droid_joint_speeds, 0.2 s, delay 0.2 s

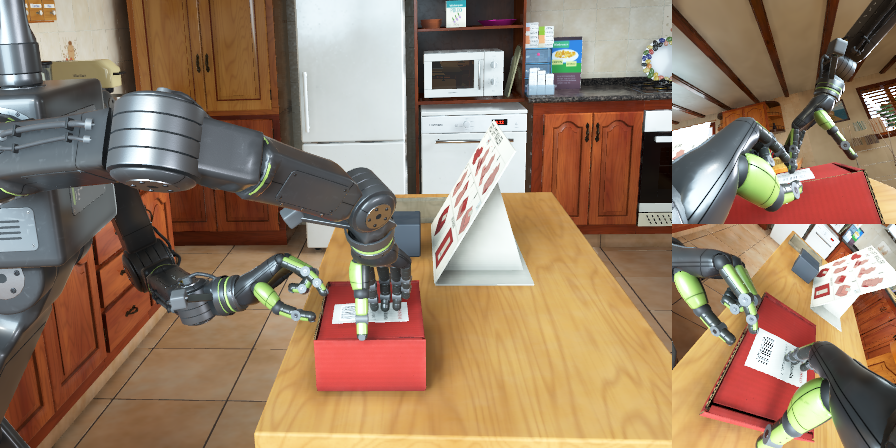R joints 102 35 -121 85 -49 40 131, 519 -118 95, -1 -4 -100, 25 97 -4, 96, tips 15 -12 123, 22 106 124, 6 110 126, -13 107 122, -28 104 102. L joints 9 16 -61 107 -87 -46 115, 438 -53 102, 82 -46 -35, -46 -16 -87, 18, tips 17 -20 125, 15 -62 126, 7 -43 74, -10 -40 66, -22 -39 60. Torso joints 472. Base. Camera 478 -1135 518, 0 96 -27, 100 -1 -4

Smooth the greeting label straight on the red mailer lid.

[0.00, 0.00, 0.00, 0.00, 0.00, 0.00, 0.00, 0.01, 0.000, 0.000, 0.000, 0.000, 0.000, 0.000, -0.006, -0.008, -0.001, 0.000, 0.000, 0.000, 0.000, 0.000, 0.000, 0.00, 0.00, 0.00, 0.00, 0.00, 0.00, 0.00, 0.92, 0.000, -0.021, -0.002, 0.000, 0.000, 0.000, 0.000, 0.000, 0.000, 0.000, 0.000, 0.000, 0.000, 0.000, 0.000, 0.000, 0.000, 0.000, 0.00]
